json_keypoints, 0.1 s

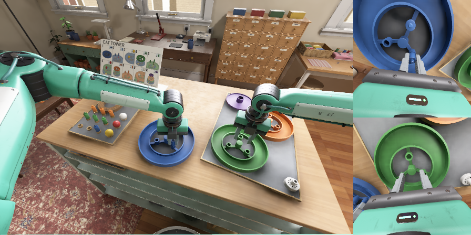R 492 -273 73, 1 1 -100, -44 -90 -1, 42. L 490 13 54, 1 0 -100, 0 -100 0, 17. Base. Camera 137 -2 557, 70 0 -71, 0 -100 0
{"right": {"points": [491.3, -274.2, 192.7, 505.6, -245.5, 73.0, 478.6, -300.8, 72.4]}, "left": {"points": [488.4, 13.0, 173.6, 489.6, -5.4, 53.6, 489.7, 31.9, 53.6]}, "base": [0.0, 0.0, 0.000]}

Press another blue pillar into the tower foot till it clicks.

{"right": {"points": [491.7, -273.8, 192.2, 505.9, -245.3, 72.5, 478.9, -300.6, 71.9]}, "left": {"points": [488.5, 13.1, 173.8, 489.6, -12.7, 53.7, 489.7, 39.6, 53.9]}, "base": [0.1, 0.1, 0.000]}
